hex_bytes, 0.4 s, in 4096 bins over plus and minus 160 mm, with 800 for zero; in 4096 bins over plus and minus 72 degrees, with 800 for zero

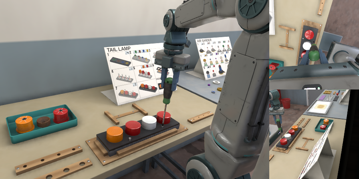R 140 275 693, 1 100 0, 81 0 -59, 31. Base. Camera 1351, 2 40 92, 100 -6 0

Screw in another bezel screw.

7EE80178C80080074ECE3800800800
